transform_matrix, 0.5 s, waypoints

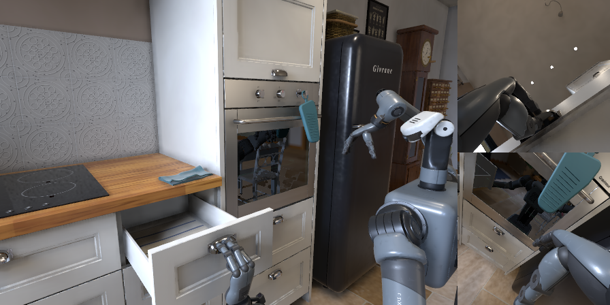R 343 -130 977, 0 0 -100, 100 0 0, 96, tips 17 -13 122, 29 106 123, 6 107 125, -18 107 121. L 313 575 835, 75 1 66, 66 -1 -75, 2, tips 17 -30 122, 23 -47 124, 6 -48 122, -13 -48 121. Camera -193 946 1201, 79 -59 -19, -60 -80 -1
right matrix: -0.001 1.000 -0.001 0.343 1.000 0.001 -0.001 -0.130 -0.001 -0.001 -1.000 0.977; gripper: 0.096; thumb: 0.017 -0.013 0.122; index: 0.029 0.106 0.123; middle: 0.006 0.107 0.125; ring: -0.018 0.107 0.121
left matrix: 0.003 0.663 0.748 0.313 -1.000 -0.012 0.015 0.575 0.019 -0.748 0.663 0.835; gripper: 0.002; thumb: 0.017 -0.030 0.122; index: 0.023 -0.047 0.124; middle: 0.006 -0.048 0.122; ring: -0.013 -0.048 0.121

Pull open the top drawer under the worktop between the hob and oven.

right matrix: 0.000 1.000 0.000 0.343 1.000 0.000 0.000 -0.131 0.000 0.000 -1.000 0.976
left matrix: 0.000 0.653 0.758 0.312 -1.000 -0.014 0.012 0.574 0.018 -0.758 0.652 0.835; gripper: 0.000; thumb: 0.017 -0.029 0.122; index: 0.023 -0.048 0.124; middle: 0.006 -0.049 0.122; ring: -0.013 -0.049 0.121
